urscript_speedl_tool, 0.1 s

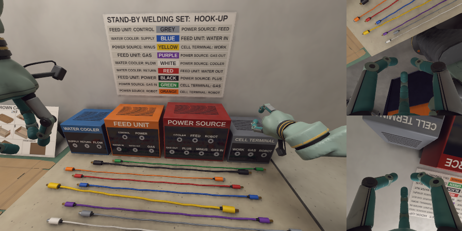R 348 260 502, 12 24 96, -94 -30 19, 34, tips 0 -25 147, 21 12 147, -21 12 147. L -285 170 235, 0 100 0, 100 0 0, 34, tips 0 25 147, 22 -13 147, -21 -13 147. Base. Head 0 26. Camera 555, 0 45 89, 100 0 0

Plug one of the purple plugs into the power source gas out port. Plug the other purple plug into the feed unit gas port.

speedl(in_tool([0.101, -0.109, -0.016, 0.58, 0.49, -0.92]), a=5) # right
rq_move(195) # right
set_thumb([0.000, 0.000, 0.000]) # right
set_index([0.000, 0.000, 0.000]) # right
set_middle([0.000, 0.000, 0.000]) # right
speedl(in_tool([0.000, 0.000, 0.000, 0.00, 0.00, 0.00]), a=5) # left
rq_move(194) # left
set_thumb([0.000, 0.000, 0.000]) # left
set_index([0.000, 0.000, 0.000]) # left
set_middle([0.000, 0.000, 0.000]) # left
set_base([0.000, 0.000, 0.00])
set_head([0.00, 0.00])
